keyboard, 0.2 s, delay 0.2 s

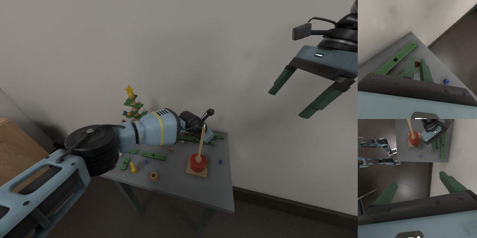R 295 160 284, -26 97 0, -1 0 100, 110. L 177 446 417, 65 71 26, 38 0 -93, 14. Base. Head 0 38. Camera 1298, 0 62 79, 100 0 0

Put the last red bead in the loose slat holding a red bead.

L> x14
